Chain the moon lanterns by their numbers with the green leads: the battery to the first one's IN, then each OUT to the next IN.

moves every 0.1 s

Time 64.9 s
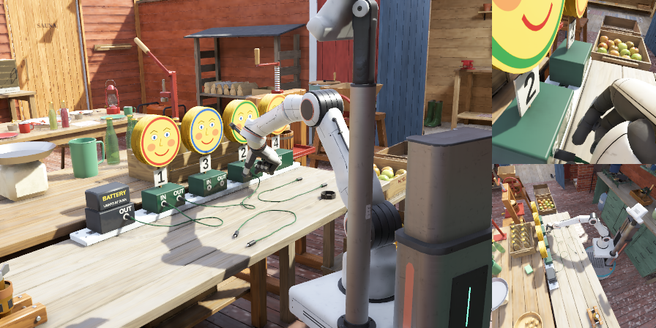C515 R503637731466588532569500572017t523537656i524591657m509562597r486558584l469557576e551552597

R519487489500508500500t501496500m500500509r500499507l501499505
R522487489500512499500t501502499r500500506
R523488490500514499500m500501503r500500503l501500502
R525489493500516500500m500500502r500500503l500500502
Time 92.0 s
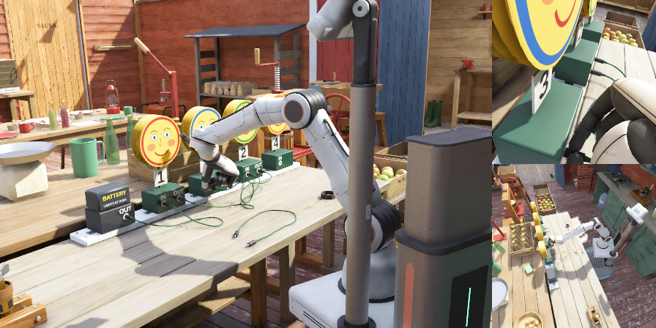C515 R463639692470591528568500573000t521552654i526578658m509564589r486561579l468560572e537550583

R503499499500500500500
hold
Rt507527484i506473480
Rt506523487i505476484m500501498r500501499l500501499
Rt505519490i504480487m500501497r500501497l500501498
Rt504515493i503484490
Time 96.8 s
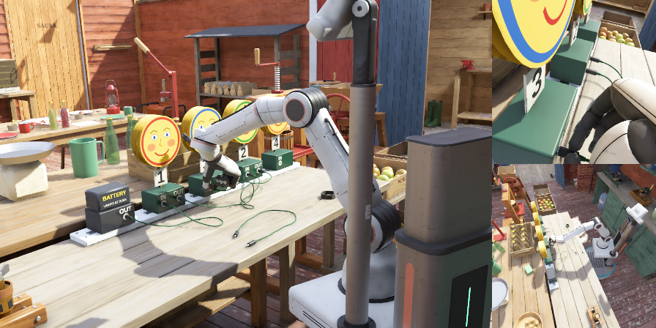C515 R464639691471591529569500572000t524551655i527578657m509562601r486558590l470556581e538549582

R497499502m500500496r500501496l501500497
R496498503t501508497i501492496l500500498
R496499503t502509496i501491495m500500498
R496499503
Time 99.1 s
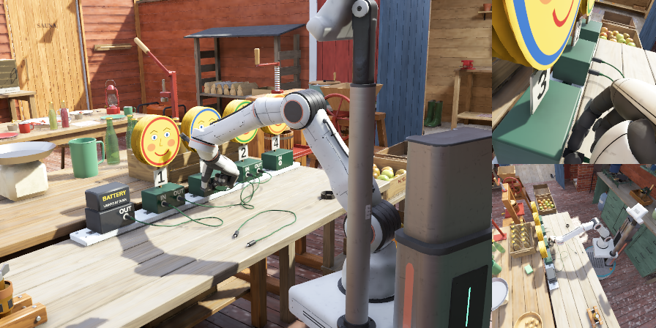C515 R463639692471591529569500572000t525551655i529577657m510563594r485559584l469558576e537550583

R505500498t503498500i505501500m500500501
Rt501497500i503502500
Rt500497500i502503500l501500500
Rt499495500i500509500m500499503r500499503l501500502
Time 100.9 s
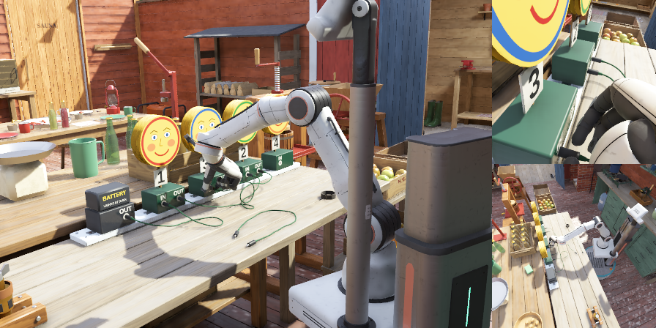C515 R464639691466589532568500573007t524546655i525587657m509561605r486557594l470555584e540548581

Rt500503500i500495500
Rt500503500i501495500
Rt500504500i501495500
Rt500499500i500495500
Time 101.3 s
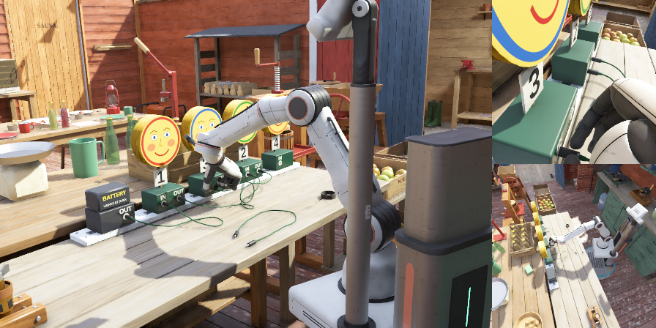C515 R464639691466589532568500573001t524549655i526581657m509561605r486557594l470555584e540548581

Ri500495500
Ri500495500
Rt500503499i500498498
Rt501507498i501495497m500501497r500500497l500501497
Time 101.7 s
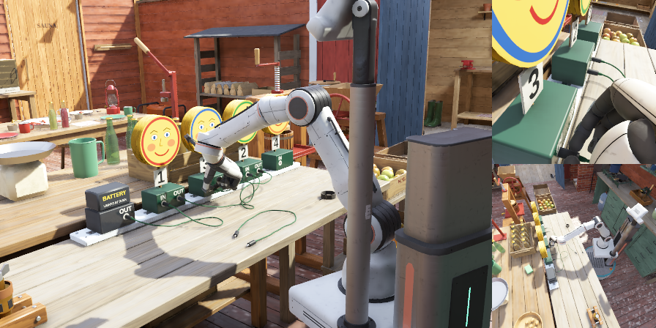C515 R464639691466589532568500573000t524548655i526577657m509561605r486557594l470555584e540548581

Rm500500495r500500496l501501496
Rr500500496
Rm500500495r500500496l501501497
Rt501506498m500500496r500500496l500501497
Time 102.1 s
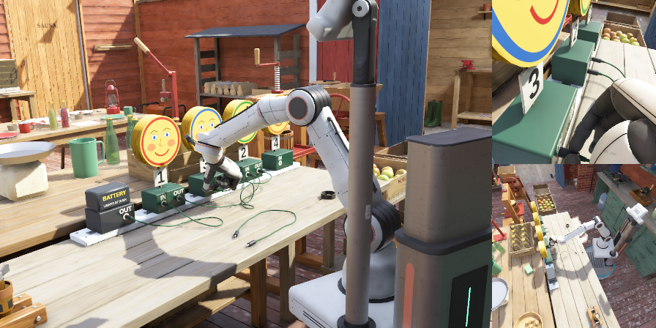C515 R464639691466589532568500573000t524550655i526577657m509562599r486557589l470557580e540548581

Ri501495498m500500496r500500496l500501497
Rt501507497i501494497m500500496r499501496l500501497
Rt501508497m500501497l500501497
Ri501493496m500501499r499502499l500500499
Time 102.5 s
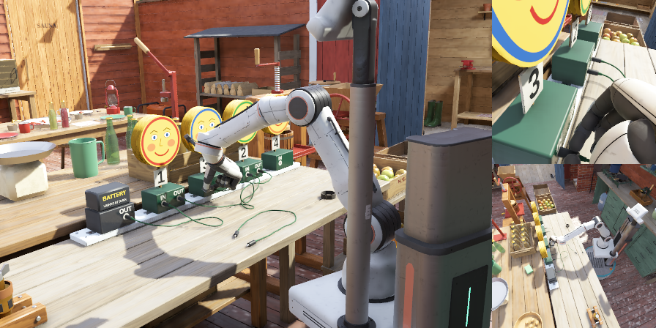C515 R464639691466589532568500573000t524550655i526577657m509562594r486558584l469558576e540548581

R499499501t501509496i502492496m500500501l501499501
R498499502t501510496r500501501
R497499503i502491495
R496499504t502511496i501490495m500500501
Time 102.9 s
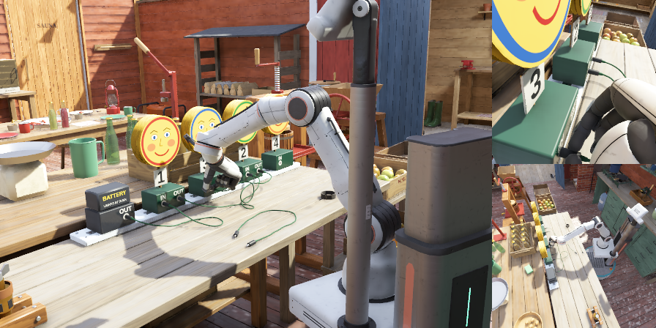C515 R464639691466589532568500573000t522550654i527577657m509562595r486559585l470557577e539548581

R495499504i501489494l500500501
R495499504t505512495i502489494m500500501r500500501
Ri502488493m500500501
Rt505513495
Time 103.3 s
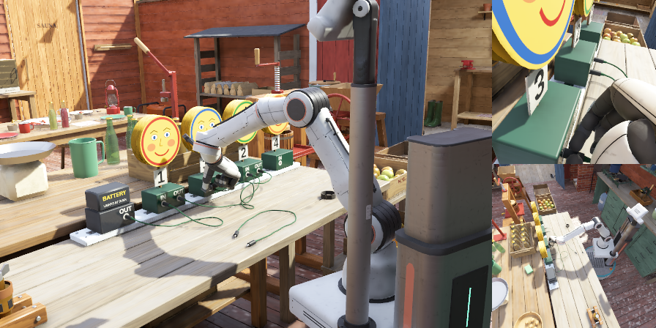C515 R463639692466589532568500573000t521551654i526577657m509562596r486559586l469557577e539549582

Ri503487493
Rt506514494
Ri503486492
hold
Rt506515493i501485491r500500499
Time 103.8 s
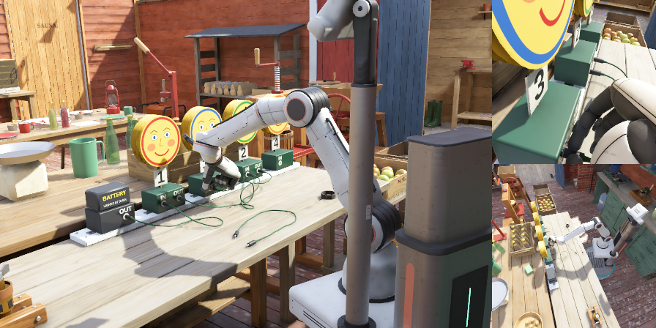C515 R463639692466589532568500573000t522551654i528577657m509562596r486559586l469557578e539549582

R496498503
R495497503t507517492i502484490m500500499l501500499
hold
hold
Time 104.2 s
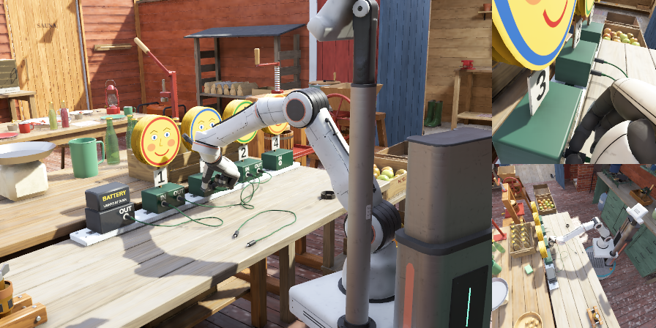C515 R462639692466589532569500573000t522551654i526577657m509562595r486559585l470557577e538549582

Rt507518491i504482489r499501499
hold
Rt507520491m500501499l500500499
Rt507520490i504481488r500501499
hold
R499498501t507521489i504480487m500500499r500500499
R501498500
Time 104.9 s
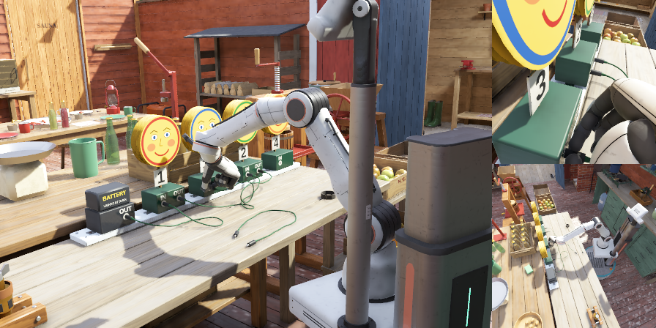C515 R463639692466589532568500573000t523551655i527577657m509563594r486560583l469557576e539549582

R501498499t507522489i504479486m500500499r500500499l501501499
R502498499
Rt507523488i504478485m500500499r500501499
Rt507524487m500500498r500501499l500500499
Rt506523488r500501498
Rt506520490i504481488m500501497r500501497l500501498
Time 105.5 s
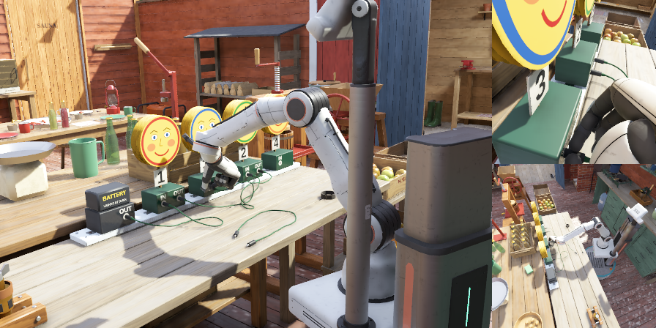C515 R463639692466589532568500573000t523551655i526577657m510563591r486561581l469558574e539549581

Rt505517492i503484490m500501498r500501498
R501499500t502506498i501494497m500500501r500500501l500500501
Rt500499500i500501500m500499502
Rt499498500
Rt500498500i500502500
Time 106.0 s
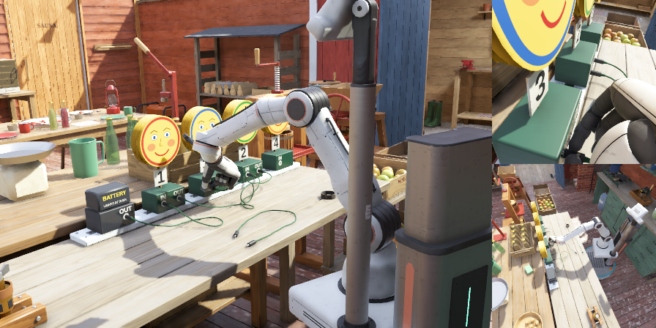C515 R463638692466589532568500573000t523549655i527578657m510563592r486561582l469559574e539549581

Rt500497500i499503500
R502499499t501494500i499508500m500500502r500499502l501499501
R505496495t500489500i498513499m500499507r500497505l500500503
R509491490500499501500t500488499i498514499m499500509r500499504l501498507
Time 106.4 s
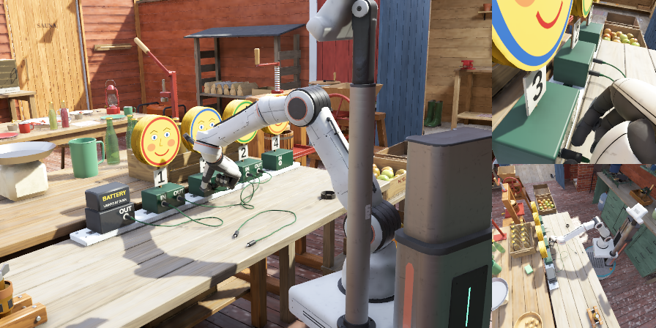C515 R463638692466589532568500573010t524543655i525586657m510562595r486559584l469558576e540548581

R513489484500495501500t500493500m499500508r500499503l500499505
R515487480500491500500t500499500m500500506r500500503
R515488476500488500500m500500503l501500502
R515488473500485500500m500500502r500500503l501500502
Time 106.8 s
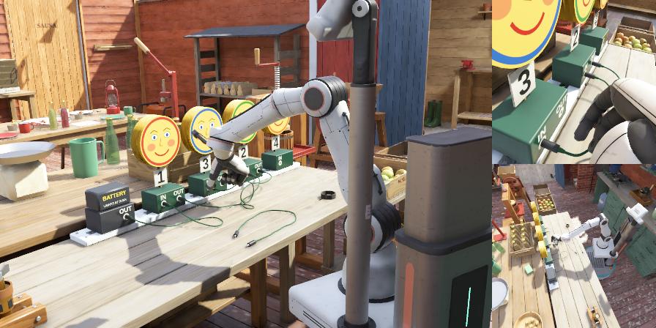C515 R470633682461588527557500582020t523537655i524596656m509562604r486558589l469557582e549541573

R515490470499483500500m500500502r500500503l501500502
R513490469499482500500t501500500r500500503l500499502
R512492470499482500500
R511493470499482500500r500499502l501499501
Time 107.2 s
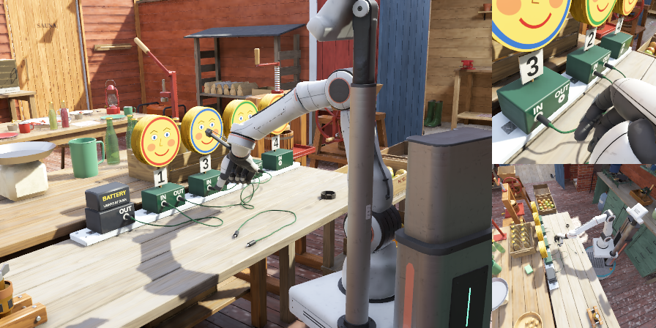C515 R475630668456588516533500594020t524537655i524596656m509562605r486558592l469556584e564535562

R510495471499481500500
R510495472499481500500
R509496473499482501500
R508497475499483501500
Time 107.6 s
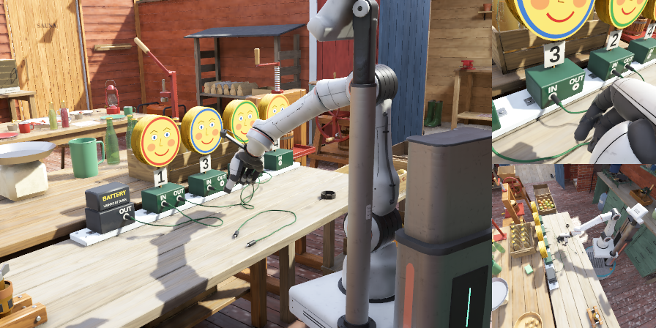C515 R479628657453588505509500600020t524537655i524596656m509562605r486557593l470555584e575533552

R507498478499485500500
R506498481499486500500
R505498482499487500500
R505499482499487500500
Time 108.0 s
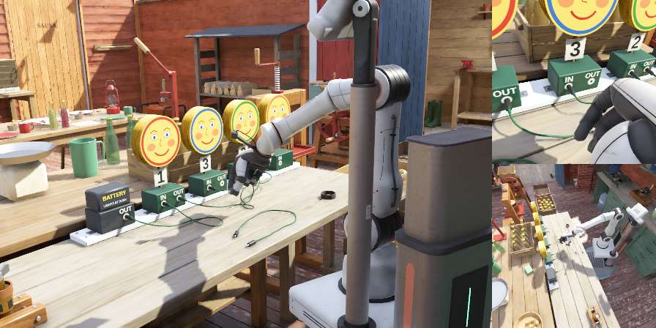C515 R482628647454589494486499599020t524537655i524596656m509562605r486557593l470555584e580533546

R505499482499487501500
R505499481499487501500
R505498480499486501500
R506499478499484500500
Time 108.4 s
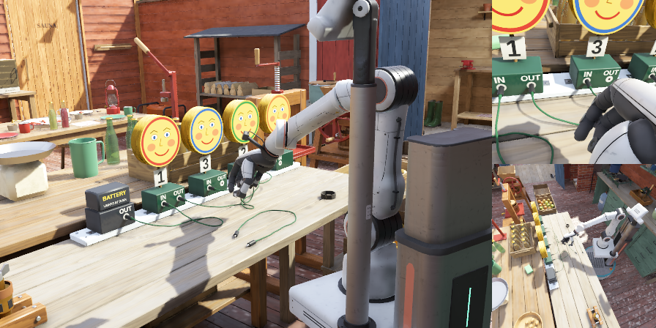C515 R485628638456589485467499594020t524537655i524596656m509562605r486557593l470555584e583533541

R506499475499482500500
R506500473499481501500
R507500473498481501500
R507501473498481501500
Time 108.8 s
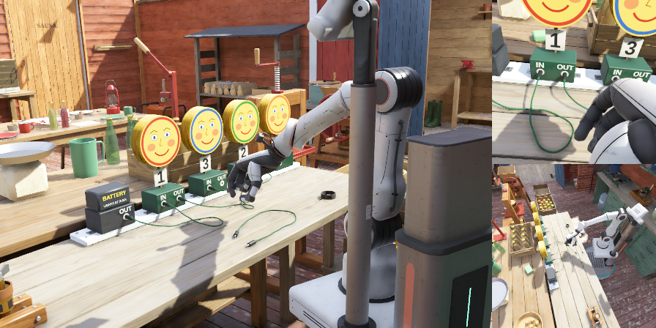C515 R488628627462589474443499582020t524537655i524596656m509562605r486557593l470555584e584534538

R507502473499480501500
R507503472499480500500
R507503472498481500500
R507505471498481500500
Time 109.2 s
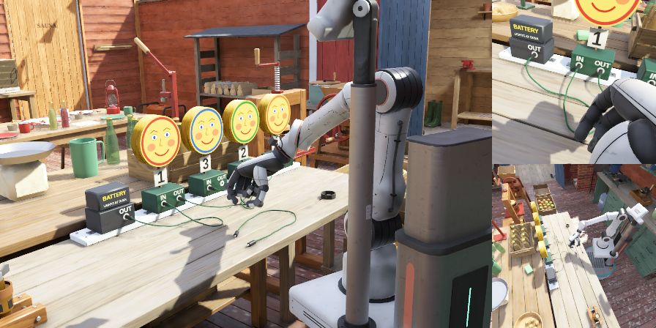C515 R492630614471589465422499563020t524537655i524596656m509562605r486557593l470555584e584534537

R508506470498480500500
R508508470498480500500
R508510470498481500500
R508512471498482500500
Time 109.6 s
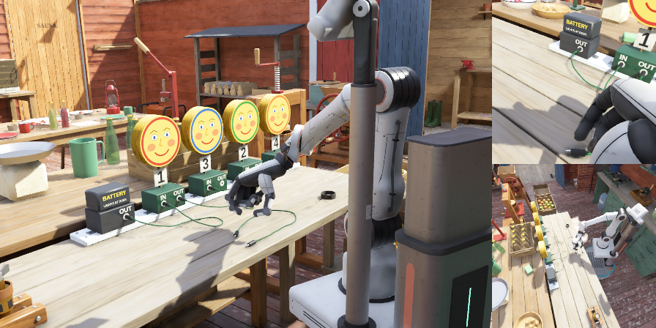C515 R496634601482589458408499539020t524537655i524596656m509562605r486557593l470555584e583534538

R507513473498483500500
R506516476498484500500
R505518481498487500500
R504518487498490499500
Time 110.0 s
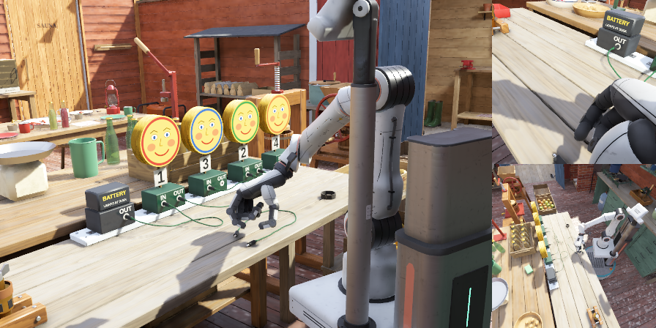C515 R500641592491589455402500518020t524537655i524596656m509562605r486557593l470555584e581533542

R502518493499493499500
R501512497
R501505498499499500500
hold
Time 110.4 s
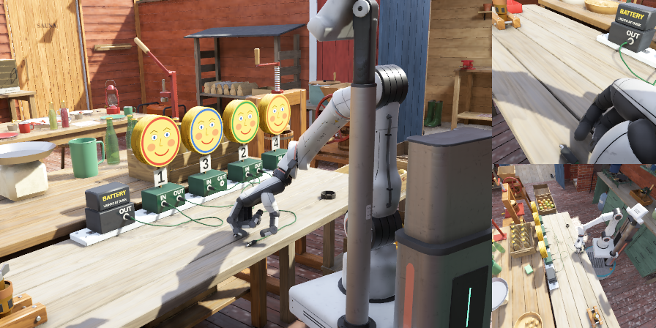C515 R500646590494588454401500513020t524537655i524596656m509562605r486557593l470555584e579533546

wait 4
R500500501
hold
hold
R500500500
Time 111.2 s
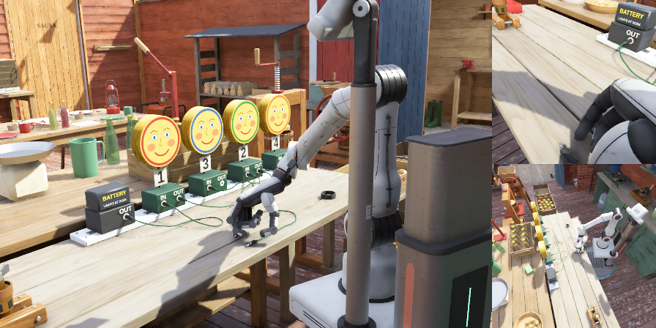C515 R500646591494588453401501513020t524537655i524596656m509562605r486557593l470555584e579533547

R499502499
R499504499500501500500
R499507499
R500508500500501501500
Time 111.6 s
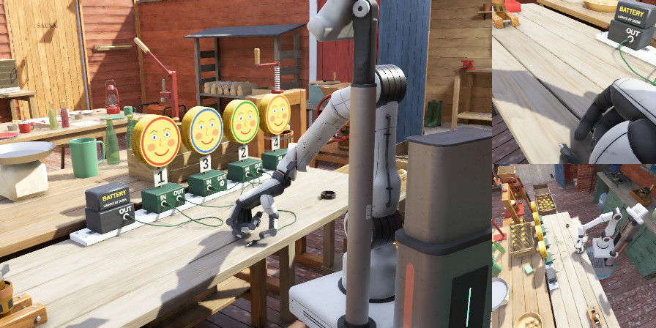C515 R499648590494588453401501514020t524537655i524596656m509562605r486557593l470555584e578533548

R501508500
R501507500
R500505500
hold
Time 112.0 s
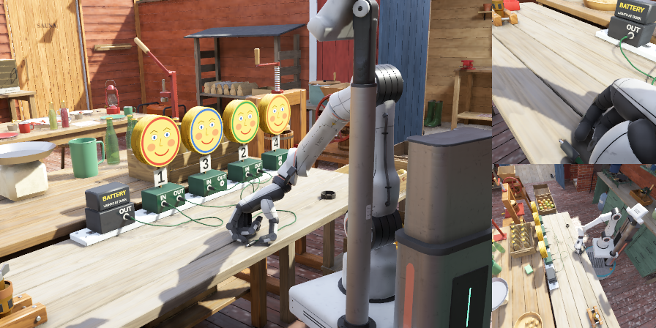C515 R499651590493588453401500515020t524537655i524596656m509562605r486557593l470555584e577533550

R501500500
hold
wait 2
R500500500t500505500i500495500
R500501500
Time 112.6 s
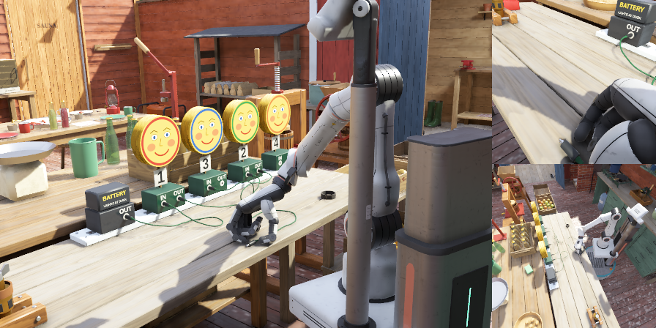C515 R499651590493588453401500515017t524540655i524593657m509562605r486557593l470555584e577533550

Ri501495500
Rt500502500i501495500
Ri501495500
Rt500502500i500495500
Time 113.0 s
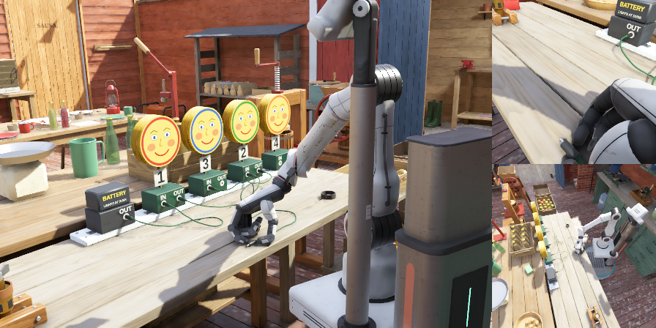C515 R499651590493588453401500515010t524543655i525587657m509562605r486557593l470555584e577533550

Rt500503500i500495500
Rt500504500i500495500
Rt500504500i501495500
Rt500504500i501495500
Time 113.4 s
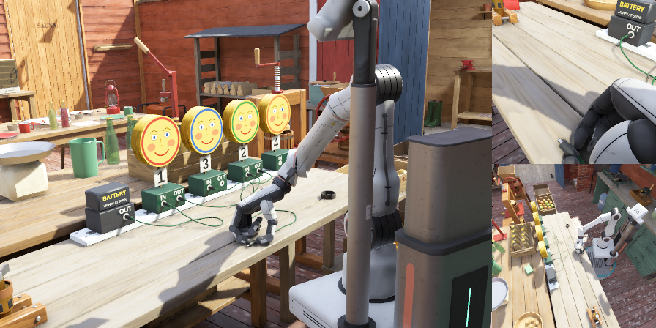C515 R499651590493588453401500515003t524547655i526582657m509562605r486557593l470555584e577533550

R501500500t500504500i501495500
Rt500500499i500499499
Rt500502498i500497498m500500499r500500499l500500499
Rt501506497i501494496m500499495r500500496l500500496
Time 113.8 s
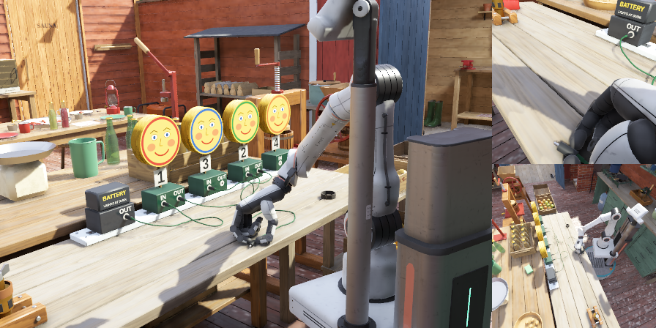C515 R499651590493588453401500515001t524549654i526579656m509562605r486557593l470555584e577533550

Rt501509496i501491495l501500496
Ri501493496m500500495r500500496l501501496
Rt501508497i502492497m500500495r499500496l501501496
Rt501507498i501493498r499500496
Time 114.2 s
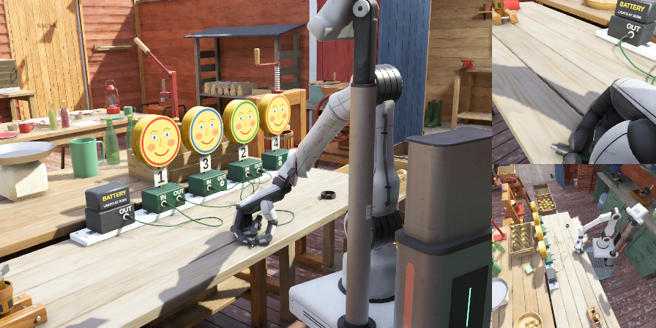C515 R499651590493588453401500515000t525550653i527577656m509562598r486557587l470557578e577533550

Rt500504499i500496499m500500496r500501496l500501497
Rt500503500i500497499m500500496r500501496l500501497
R501499500t501504499i501496498m500500496r500501496l500501497
R501493500t501506498i501495497m500500496l500501497
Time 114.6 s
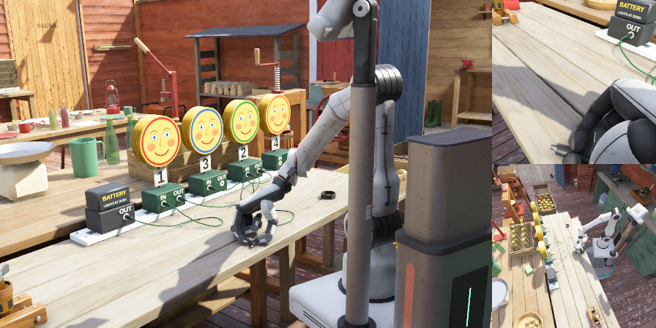C515 R499651590493588453401500515000t524550654i526577656m509562593r486558583l470558575e577533550

R500486502500501500500t501506497m500501497r499502498
R500479507500505499500t501508497i501493496r499502498l500501498
R500476511500508499500i502492496m500502498l500501499
R500475518500512499500t501509497r500502499
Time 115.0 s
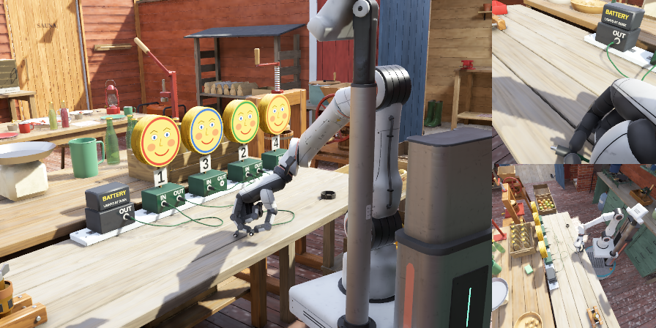C515 R499642594490588454403501523000t524551654i527577657m509563589r485560580l469559572e580533544

R500477524500515499500t501510496i502491495r500502499
R500480529499517499500i501490495
R499483532499518499500
R499486533500519499500
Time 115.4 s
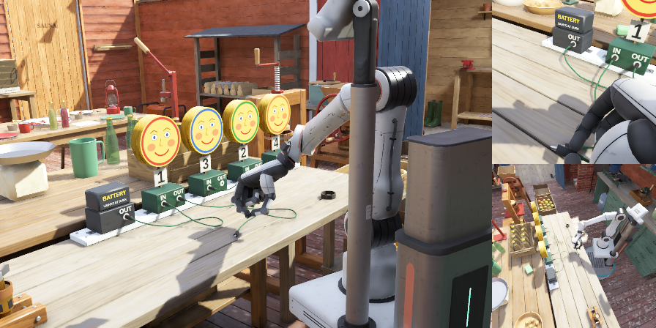C515 R497634607479588457412503548000t524551654i526577657m509564589r486561579l469559572e582534540

R499488532500519499500
R500491532500519499500
R500493532500519498500
R500495530500519498500
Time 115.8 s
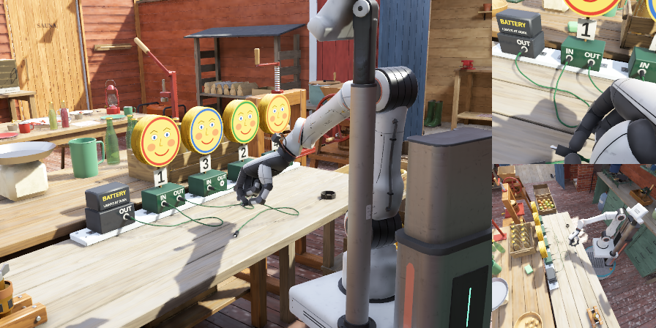C515 R496630619471588462427505568000t524551654i526577657m509564589r486561579l469559572e582534539

R499495530501519499500
R499496531501520499500
R499498529500520499500
R499499529500520499500
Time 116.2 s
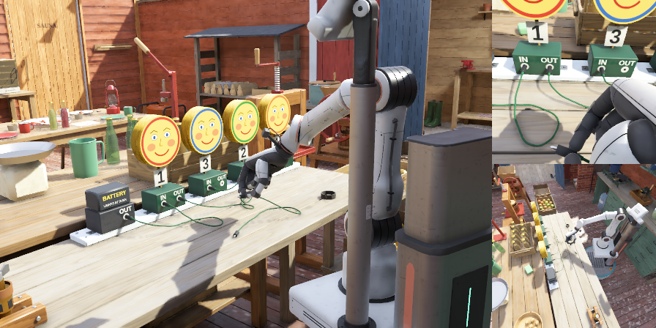C515 R495628633462588471449507586000t524551654i526577657m509564589r486561579l469559572e582534540

R499499529500519499500
R499499530500519499500
R500501529500520498500
R499502528500520498500
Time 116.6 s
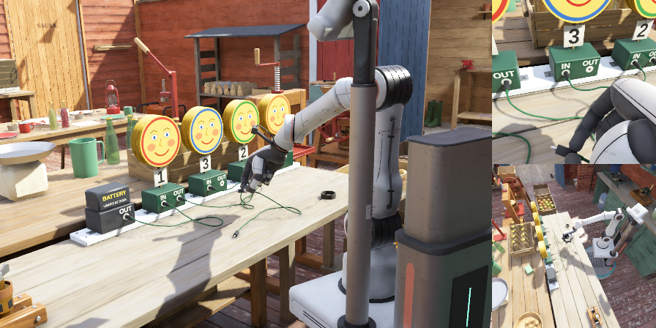C515 R494628648455588483480509597000t524551654i526577657m509564589r486561579l469559572e581533543

R499502528500519499500
R499502528500518499500
R499503527500518499500
R498503527500518499500
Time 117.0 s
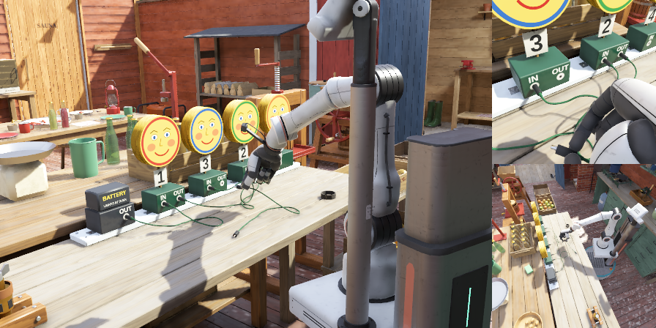C515 R493629659452588492503511599000t524551654i526577657m509564589r486561579l469559572e577533549

R498504529500518499500
R499505530500518499500
R499507531500519500500
R498508532500520500500
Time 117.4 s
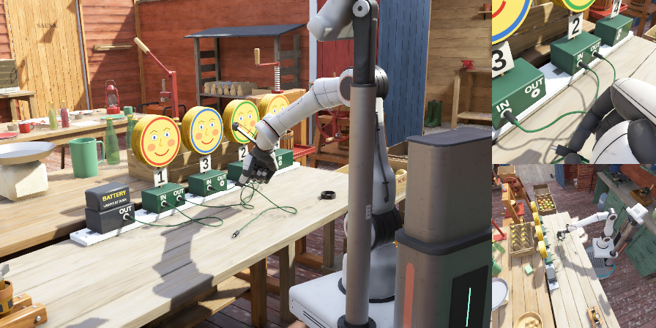C515 R491630672452587504530512595000t524551654i526577657m509564589r486561579l469559572e571534558

R496508533500520499500
R495509533500519499500
R494510531500518500500
R492511528500516500500
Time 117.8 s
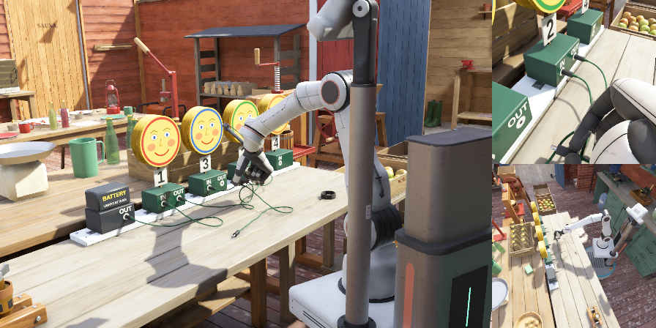C515 R489634687454587516554514583000t524551654i526577657m509564589r486561579l469559572e561537570

R490510526500514500500
R489509521500510500500
R489507516501506500500
R492504510501503500500
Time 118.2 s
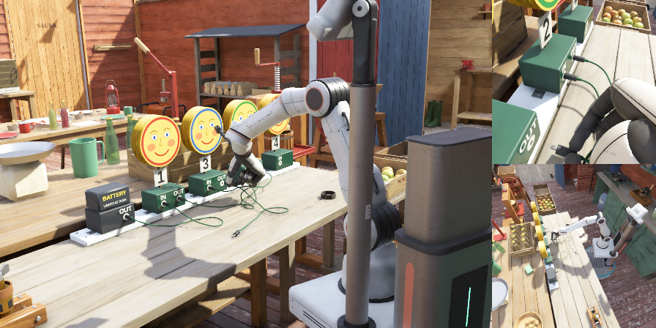C515 R483639697457587522567514573000t524551654i526577657m509564589r486561579l469559572e552542580

R497501504
hold
Rt501506498i501494497
Rt501505498
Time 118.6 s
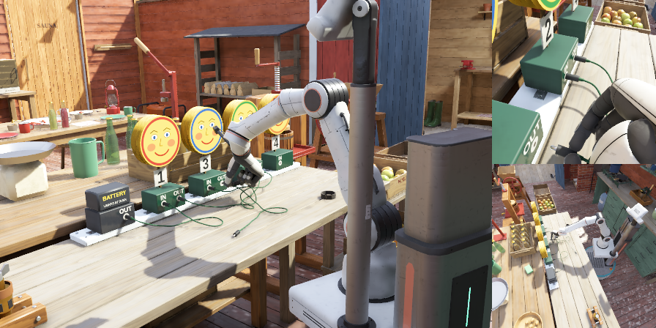C515 R483639698457587523567514573000t524551655i526577657m509564589r486561579l469559572e551543581

hold
hold
R502499499
hold
hold
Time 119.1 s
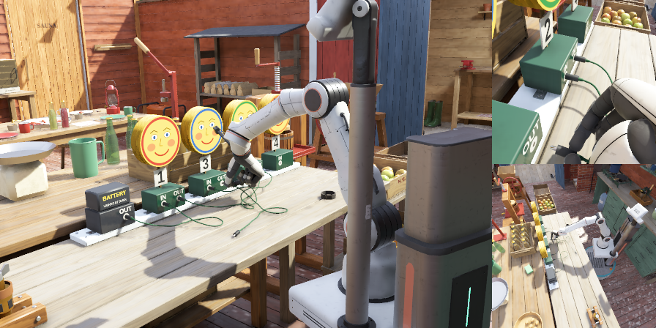C515 R483639698457587523567514573000t524551655i526577657m509564589r486561579l469559572e551543581

R500498500500500499500
R495497503497499496500
R490496506495498494500
R490497506496499496500
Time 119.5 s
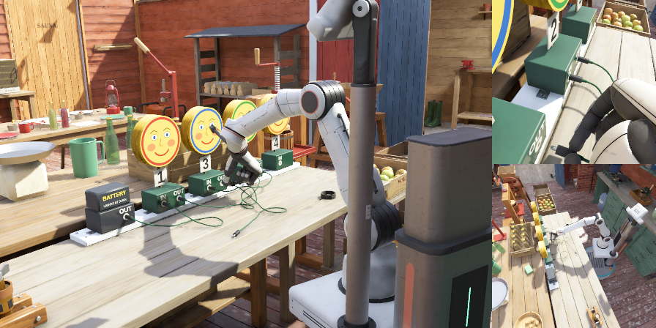C515 R481638699461590519567513573000t524551655i526577657m509564589r486561579l469559572e549545584

R493498505t501507498i501493497
R496498504t501508497i502492496
R497499503
R498499502t501508496
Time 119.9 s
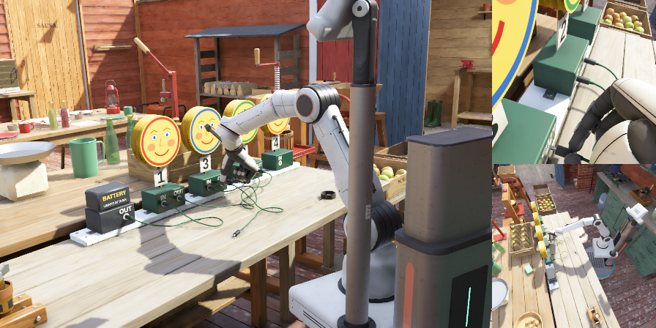C515 R478638701463591518567513573000t524551655i527577657m509564589r486561579l469559572e546547586

R498499502t501505498i501495497
Ri500495497
Rt501506497i500494496
Rt502507497i501493496
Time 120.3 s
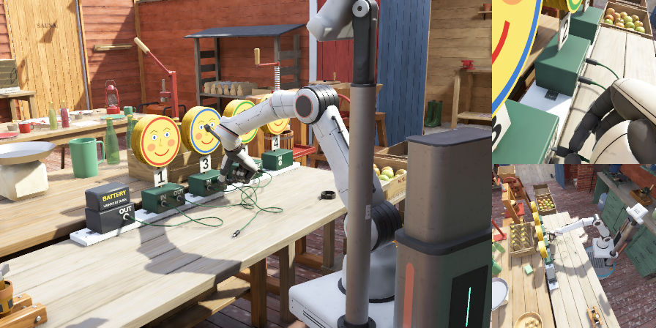C515 R478638702462591518567513573000t524551655i526577657m509564589r486561579l469559572e546548586

Rt501506497
Rt501505497i501494497
hold
Rt501507497i501493496m500500501r500500501l501500501
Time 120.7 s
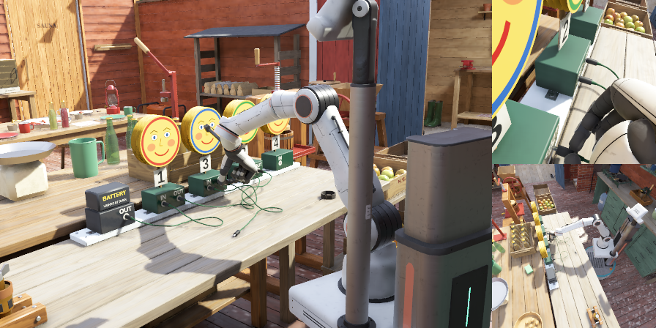C515 R478638702462591518567513573000t524551655i526577657m509564589r486561579l469559572e546548587

R501498500t501511495i502489494m500500502r500499501l501499501
Rt502515493i503486492r500500501
R499498501m499500500r500500499
R497498502i503485492m500500499l500501499
